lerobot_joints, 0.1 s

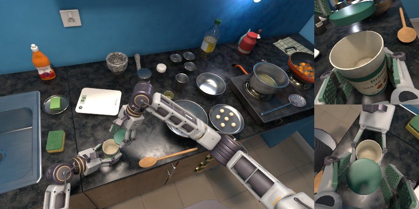R joints 60 4 -48 81 -112 101 -43, 561 125 140, -11 41 -91, 97 26 -1, 71. L joints 4 32 -4 110 -95 70 -55, 548 171 39, 31 -83 -46, -94 -35 0, 65. Torso joints 288. Camera 201 183 857, 53 -29 -80, -34 -93 12
{"right_j1.pos": 59.9, "right_j2.pos": 3.6, "right_j3.pos": -48.2, "right_j4.pos": 81.2, "right_j5.pos": -111.8, "right_j6.pos": 100.7, "right_j7.pos": -43.4, "right_grip.pos": 64, "left_j1.pos": 4.1, "left_j2.pos": 32.4, "left_j3.pos": -4.4, "left_j4.pos": 110.0, "left_j5.pos": -95.2, "left_j6.pos": 69.9, "left_j7.pos": -55.3, "left_grip.pos": 58, "t1.pos": 287.6}

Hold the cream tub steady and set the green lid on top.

{"right_j1.pos": 59.8, "right_j2.pos": 3.6, "right_j3.pos": -48.2, "right_j4.pos": 81.2, "right_j5.pos": -111.6, "right_j6.pos": 100.6, "right_j7.pos": -43.6, "right_grip.pos": 61, "left_j1.pos": 4.1, "left_j2.pos": 32.4, "left_j3.pos": -4.4, "left_j4.pos": 110.0, "left_j5.pos": -95.2, "left_j6.pos": 69.9, "left_j7.pos": -55.3, "left_grip.pos": 56, "t1.pos": 287.5}
